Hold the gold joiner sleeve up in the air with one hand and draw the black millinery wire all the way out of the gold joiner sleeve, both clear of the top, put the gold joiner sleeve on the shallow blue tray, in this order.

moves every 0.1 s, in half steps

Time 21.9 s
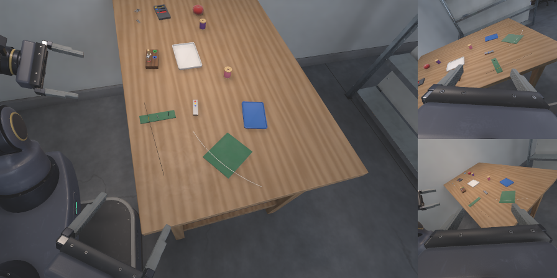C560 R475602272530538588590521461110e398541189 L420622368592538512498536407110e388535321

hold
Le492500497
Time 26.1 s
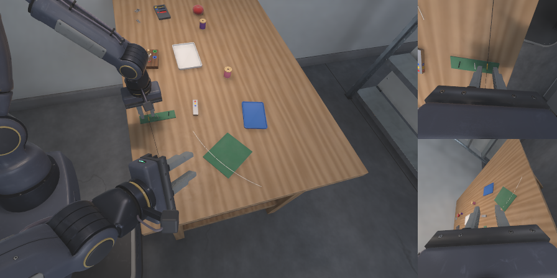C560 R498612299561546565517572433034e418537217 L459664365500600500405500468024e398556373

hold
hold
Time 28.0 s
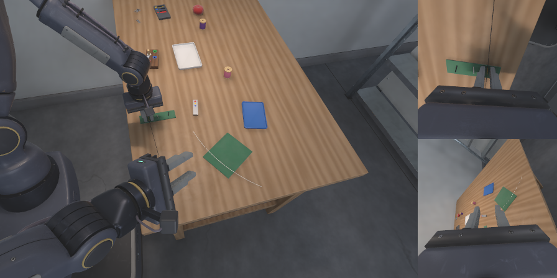C560 R498612299561546565517573433034e418537217 L459669365500600500405500468011e401559375

hold
hold
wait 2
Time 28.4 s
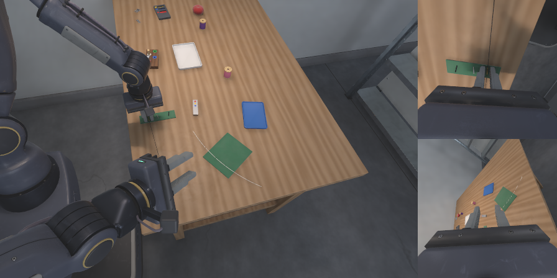C560 R498612299561546565517572433034e418537217 L459669365500600500405500468011e401559374

hold
L499498499500500500489
L499500499
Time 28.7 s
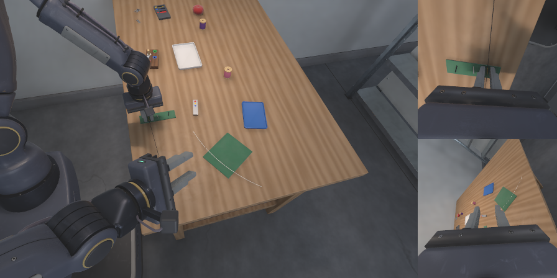C560 R498612299561546565517572433034e418537217 L459669365500600500405500468008e401559374

hold
hold
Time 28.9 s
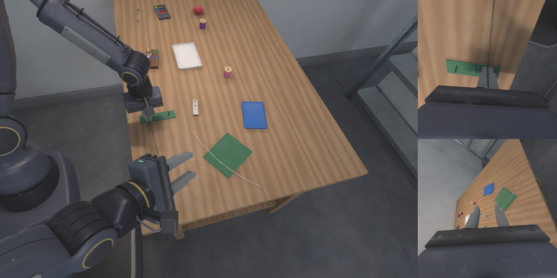C560 R498612299561546565517572433034e418537217 L459669365500600500405500468001e401559375

hold
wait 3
R504500504501502501500 L501490499
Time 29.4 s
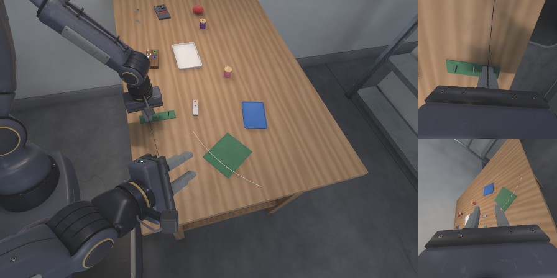C560 R498612299561546565517572433034e418537217 L459669365500600500405500468001e401559375

R508504511503506506500 L506478500501500496500
R517510523504512510500 L517458503503498492500
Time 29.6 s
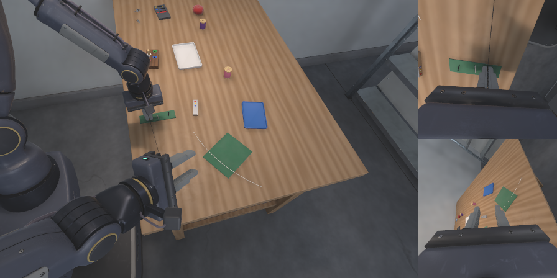C560 R499613301561547564513574434034e419538219 L460666365501600501405501468001e400558374

R523512530505516514500e503504567 L527444505506496489500
R533518540508520517500 L545434509509494483500
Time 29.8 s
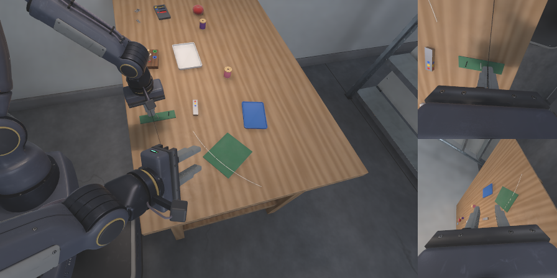C560 R502614305562549561505576435034e419538225 L463660366506600503406506466001e398555371

R539522546510524521500 L559430512509492478500
R543526547511526523500 L575436517510490473500
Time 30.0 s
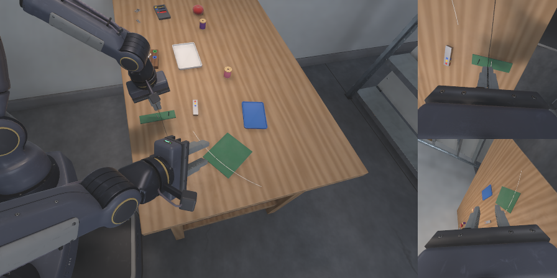C560 R507617310563552557493578438034e421539233 L470653368514599506408515463001e396553369

R544526549511528523500 L586442517513490471500
R543530547510528521500 L593454519513490471500e521506502
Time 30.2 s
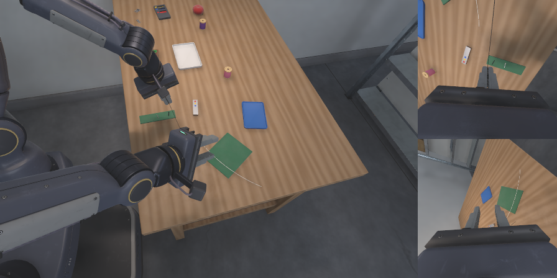C560 R512620315565555553480579442034e423542242 L480648370524596512412527461001e397552367

R542530546510526521500 L596462519513490471500e530512508
R543532542510526521500e540536553 L599468522513490471500
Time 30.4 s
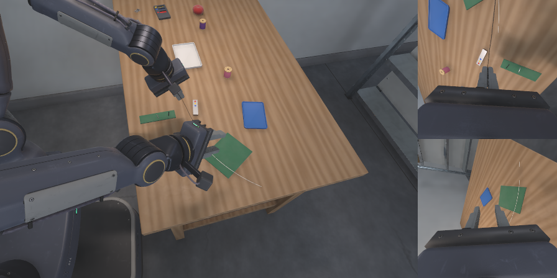C560 R516624320565559549469579447034e425545249 L490644372533593517417537459001e400553368

R543534539510526521500e547538540 L597470520513492471500
R543538536512526521500e553542535 L586476517513492473500
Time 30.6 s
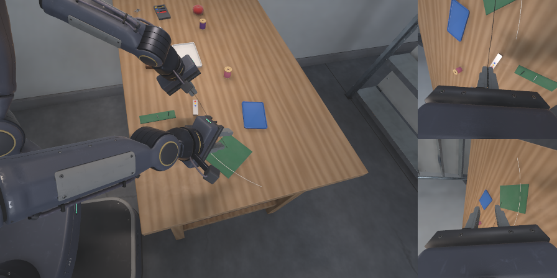C560 R521627324564562544458577453034e430549254 L500641374542588522422547459001e404555369

R542540535512526521500e555546531 L569482514510494479500
R538536528510522519500e553544524 L551488509507496485500
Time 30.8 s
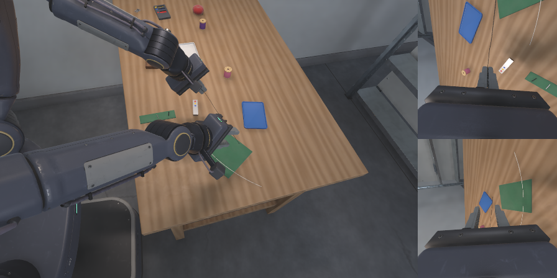C560 R525632328563565541448575460034e436554257 L507640376547585526426553459001e408556368

R531530523508518517500e546540516 L532490508504496490500
R522522515507514513500e537530509 L516494502503498494500
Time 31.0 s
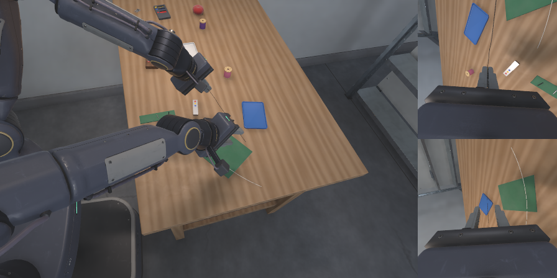C560 R529635330562568539441573465034e441558259 L510640377549583528428556458001e410557368

R513516507504510507500e525522506
R506506503
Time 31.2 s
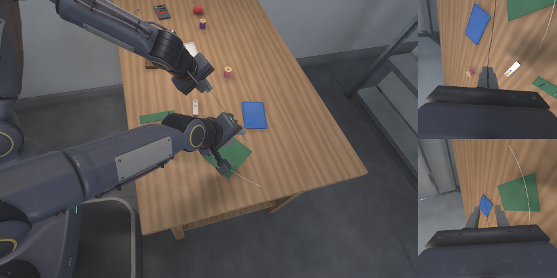C560 R530637331562569538439572468034e443560260 L510639377549583528428556459001e411557368

hold
R499498499500500500500
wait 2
